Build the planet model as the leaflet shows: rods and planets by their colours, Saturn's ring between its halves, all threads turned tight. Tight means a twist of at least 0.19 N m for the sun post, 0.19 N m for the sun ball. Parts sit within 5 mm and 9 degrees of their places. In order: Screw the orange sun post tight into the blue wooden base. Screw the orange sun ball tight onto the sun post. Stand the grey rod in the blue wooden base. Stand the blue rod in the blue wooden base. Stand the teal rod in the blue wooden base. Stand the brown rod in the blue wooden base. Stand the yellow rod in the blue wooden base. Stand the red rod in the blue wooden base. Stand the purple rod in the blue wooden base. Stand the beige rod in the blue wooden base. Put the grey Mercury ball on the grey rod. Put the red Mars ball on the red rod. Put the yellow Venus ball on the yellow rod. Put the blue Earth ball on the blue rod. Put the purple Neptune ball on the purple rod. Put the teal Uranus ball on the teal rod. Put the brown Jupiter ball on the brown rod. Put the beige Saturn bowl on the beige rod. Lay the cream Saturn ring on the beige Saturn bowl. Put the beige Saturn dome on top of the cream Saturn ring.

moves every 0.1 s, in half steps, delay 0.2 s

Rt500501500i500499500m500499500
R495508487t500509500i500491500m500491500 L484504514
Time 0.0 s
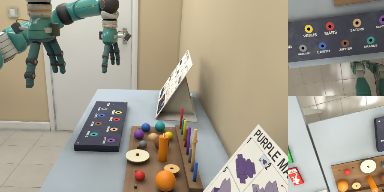C519 R438546427500600500519500598126t500425646i512574647m488574647e398500365 L470558524500600500481500402126t500575645i512426647m488426647e415513572

R492522467t500512500i500488500m500488500 L461510536
R486534450t500511500i500489500m500489500 L441514553
R481538439t500508499i500490499m500490499 L430518564
R480542433t500507500i500489500m500489500 L425520569
R482544433t500506500i500489500m500489500e460522445 L423520571
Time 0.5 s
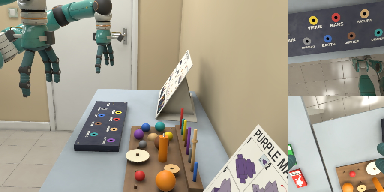C519 R436552418500600500519500598105t500438646i512560647m488560647e394504356 L459561534501600500481500402126t500575645i512426647m488426647e404516582

R482544433t500506500i500488500m500488500e458520449 L423520571
R482542433t500507500i500489500m500489500e456522450 L423520571
R482544433t500507500i500489500m500489500 L423520571
R482544433t500508500i500488500m500488500 L423522569
R483536442t500509500i500488500m500488500 L432518560e415540518
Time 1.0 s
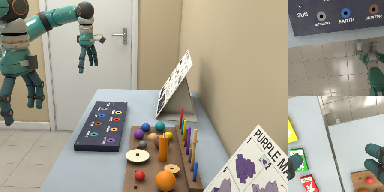C519 R431564400500600500518500598079t500448646i512544647m488544647e383510342 L438567553501600500481500402126t500575645i512426647m488426647e379525595

R486530452t500509500i500488500m500488500 L446514550
R491520471t500509500i500494500m500494500 L468508532
R497508488t500509500i500495500m500495500 L488504515
Rt500512500i500496500m500496500
Rt500512500
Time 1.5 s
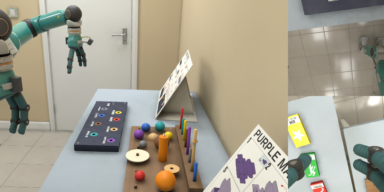C519 R428570389500600500518500598053t500460646i512531647m488531647e375514335 L426570564501600500481500402126t500575645i512426647m488426647e363532598

Rt500504499i500495499m500495499
Rt500503500i500499500m500499500 B501501501
Rt500506499i500495499m500495499 B505505503
Rt500503500i500501500m500501500 B510511505
B514517508
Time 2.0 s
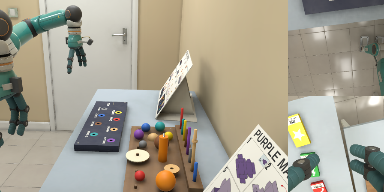C519 R428570389500600500518500598040t500469646i512526647m488526647e375514336 L426570564500600500481500402126t500575645i512426647m488426647e363532598

B518522511
B522527513
B526530515
B528533516
B530535518
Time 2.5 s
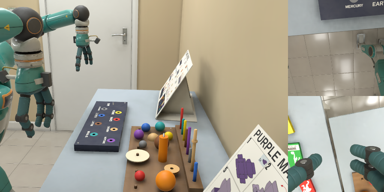C519 R444570404500600500514500599037t500472645i512527646m488527646e394514348 L435570578500600500486500401126t500575645i512426647m488426647e370532609

B531537518
B531537518
B530537518
B529536518
L498500500 B528534517
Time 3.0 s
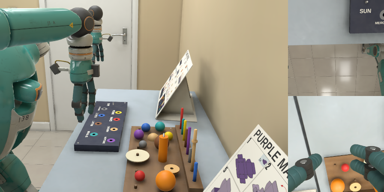C519 R468570428500600500507500600037t500472645i512527646m488527646e421514369 L447570601500600500492500400126t500575645i512426647m488426647e380532628

B526530515
B523527513
B519522511
B515518509
B510512507
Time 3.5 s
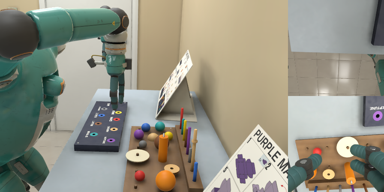C519 R484570447500600500502500600037t500472645i512527646m488527646e439514384 L454570619500600500497500400126t500575645i512426647m488426647e386532641

B506507504
hold
hold
hold
hold
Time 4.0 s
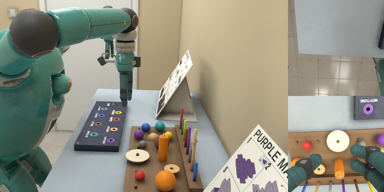C519 R489570454500600500501500600037t500472645i512527646m488527646e447514391 L456570625500600500499500400126t500575645i512426647m488426647e388532647

hold
R518502500500494500500
R538508501500486500500
R558528503500472500500
R574546503500458500500
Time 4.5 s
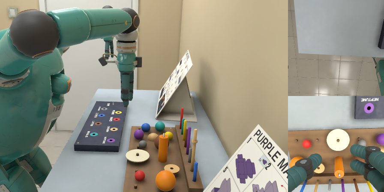C519 R493571453500600500496500600037t500472645i512527646m488527646e449515392 L456570625500600500499500400126t500575645i512426647m488426647e388532647

R582560502500448500500
R582564502500444498500e545528532
R578566501500446498500e543528531
R570564502498452498500e539536531
R552556502498464498500e531536524
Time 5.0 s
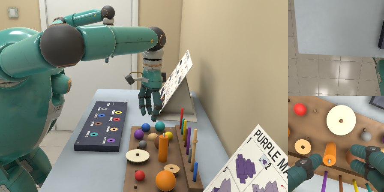C519 R511584454499600500457499590037t500472645i512527646m488527646e459521399 L456570625500600500499500400126t500575645i512426647m488426647e388532647

R534542502500478498500e518526514
R514526500e507514505
Re502500502
R500500500
hold
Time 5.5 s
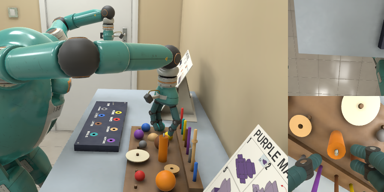C519 R521596454500600500437500578037t500472645i512527646m488527646e466528404 L456570625500600500499500400126t500575645i512426647m488426647e388532647

R500504500
R500518498
R498534498500498500500
R498540498
R500536498
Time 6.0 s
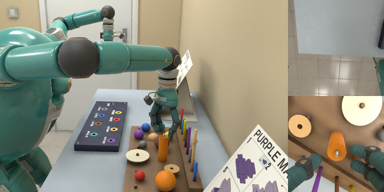C519 R521598454500600500437500578037t500472645i512527646m488527646e466529404 L456570625500600500499500400126t500575645i512426647m488426647e388532647

R500522498
R500508500
R500500500500500498500
hold
hold
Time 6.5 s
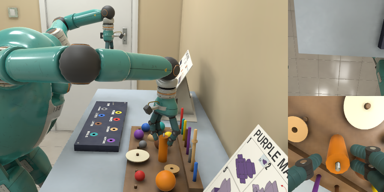C519 R521604454500600500437500577037t500472645i512527646m488527646e466532404 L456570625500600500499500400126t500575645i512426647m488426647e388532647

Rt500504500i500496500m500496500
Rt500512500i500488500m500488500
hold
Rt500502500i500499500m500499500
Rt500505498i500497499m500497499
Rt500510495i500494497m500493497
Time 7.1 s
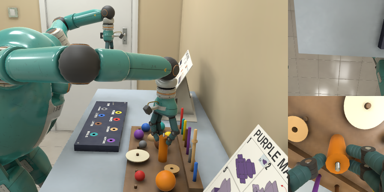C519 R521604454501600500437500577023t500480646i512520647m488520647e466532404 L456570625500600500499500400126t500575645i512426647m488426647e388532647

R500498500t500512495i500491497m500490497
R500490500i500491497
R500480500t500511496i500490497m500489497
R500466500
R500454504500498500500m500490497
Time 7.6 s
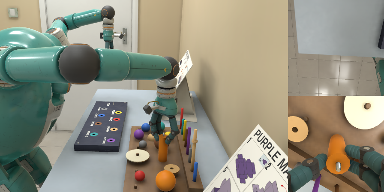C519 R521604454501600500437500577021t500481644i512519646m488520646e466532404 L456570625500600500499500400126t500575645i512426647m488426647e388532647

R491440521500490500500
R479434544500478500500e504468517
R463450576500464500500e513470530
R451472603500454502500e521480541
R446492614500448502500e532492554
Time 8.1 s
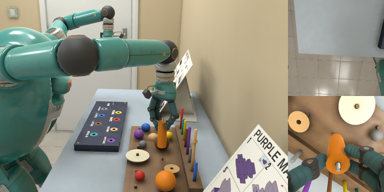C519 R519591458501600500431500572021t500481645i512519646m488519646e466526405 L456570625500600500499500400126t500575645i512426647m488426647e388532647

R444506616498442500500e535502561
R446508616500436500500e534502567
R445504618500434500500e533500577
R444510616500432502500e532504584
R446506616502430500500
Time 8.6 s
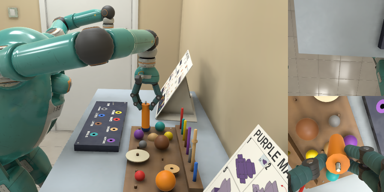C519 R505588488501600500404501530021t500481645i512519646m488519646e474524420 L456570625500600500499500400126t500575645i512426647m488426647e388532647

R446510614502430500500
R446508614500430500500
R446508612500430500500e511510606
R446506614500430500500e503508609
R444508616500432500500e494510614
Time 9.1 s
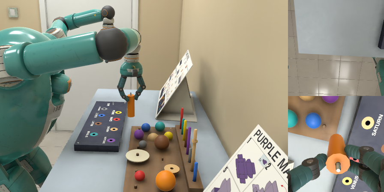C519 R490590518500600500406500466021t500481645i512519646m488519646e481526444 L456570625500600500499500400126t500575645i512426647m488426647e388532647

R444508616500434500500e484508613
R444508616502438500500e476512614
R444508616502444502500e468518613
R446508612502450500500e458514610
R449506605502458500500e451512603
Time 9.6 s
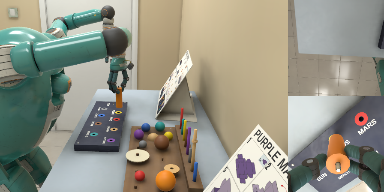C519 R473593553500600500448500415021t500481645i512519646m488519646e476530481 L456570625500600500499500400126t500575645i512426647m488426647e388532647

R459504586502470500500e451506585
R470506561500480500500e461508560
R486502531
R495502509
R500498500502500500500
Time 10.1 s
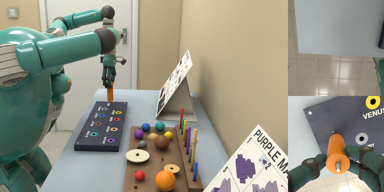C519 R462594575500600499476499403021t500481645i512519646m488519646e465532501 L456570625500600500499500400126t500575645i512426647m488426647e388532647

hold
R502500498
R506500499
R508502497
R511502495
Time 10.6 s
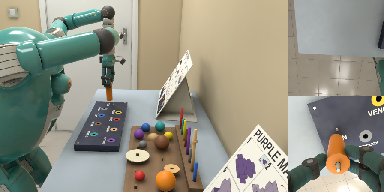C519 R462594575500600500476500403021t500481645i512519646m488519646e465532500 L456570625500600500499500400126t500575645i512426647m488426647e388532647

R511502495
R513500495
R511500495
R511502495
R509506495
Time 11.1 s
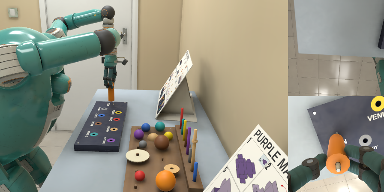C519 R465595574500600500476500403021t500481645i512519646m488519646e466533499 L456570625500600500499500400126t500575645i512426647m488426647e388532647

R506508497
R502510500
R500510502
R498512500t500510497m500489496
R500512500
